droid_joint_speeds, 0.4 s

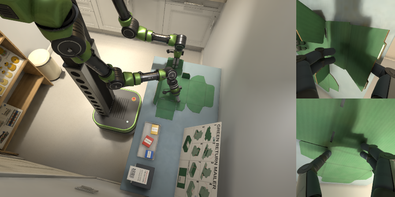R joints -27 12 71 -40 -73 -78, 558 -43 921, 20 15 -97, -48 87 4, 72, tips 0 -45 146, 12 45 147, -12 44 147. L joints 2 8 79 -13 -86 -92, 507 201 922, 0 -45 -89, 0 89 -45, 44, tips 0 31 129, 12 -30 131, -12 -30 131. Torso joints 835. Base. Camera 475 -634 2105, -8 40 -91, 97 22 1

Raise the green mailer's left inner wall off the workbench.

[0.00, 0.00, 0.00, 0.00, 0.00, 0.00, 0.55, 0.000, 0.000, 0.000, 0.000, -0.002, 0.000, 0.000, 0.000, 0.000, -0.04, -0.05, 0.40, 0.25, -0.33, -0.01, 0.65, 0.000, 0.000, 0.000, 0.000, 0.000, 0.000, 0.000, 0.000, 0.000, 0.000, 0.000, 0.000, 0.000]
